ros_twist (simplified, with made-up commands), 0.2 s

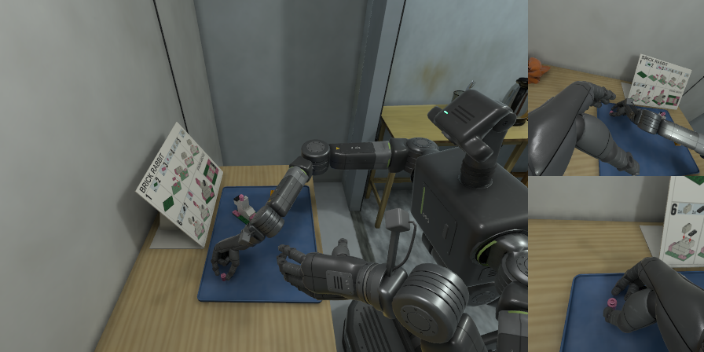R 723 -1 29, 26 44 -86, 87 -50 1, 10, tips 16 29 124, 15 66 125, 7 43 74, -10 40 66, -21 39 59. L 501 167 336, 0 -84 -54, -100 -3 4, 96, tips 15 12 123, 21 -106 124, 4 -106 125, -13 -107 122, -28 -104 102. Camera 597 504 789, -3 -78 -62, -99 8 -6

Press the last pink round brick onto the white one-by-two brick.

right_twist: {linear: {x: 0.002, y: 0.000, z: -0.016}, angular: {x: 0.00, y: 0.00, z: 0.00}}
right_gripper: {position: 0.004}
right_thumb: {thumb_x: -0.005, thumb_y: 0.001, thumb_z: 0.000}
right_index: {index_x: 0.000, index_y: -0.013, index_z: 0.000}
right_middle: {middle_x: 0.000, middle_y: 0.000, middle_z: 0.000}
right_ring: {ring_x: 0.000, ring_y: 0.000, ring_z: 0.000}
right_little: {little_x: 0.000, little_y: 0.000, little_z: 0.000}
left_twist: {linear: {x: 0.000, y: 0.000, z: 0.000}, angular: {x: 0.00, y: 0.00, z: 0.00}}
left_gripper: {position: 0.096}
left_thumb: {thumb_x: 0.000, thumb_y: 0.000, thumb_z: 0.000}
left_index: {index_x: 0.000, index_y: 0.000, index_z: 0.000}
left_middle: {middle_x: 0.000, middle_y: 0.000, middle_z: 0.000}
left_ring: {ring_x: 0.000, ring_y: 0.000, ring_z: 0.000}
left_little: {little_x: 0.000, little_y: 0.000, little_z: 0.000}
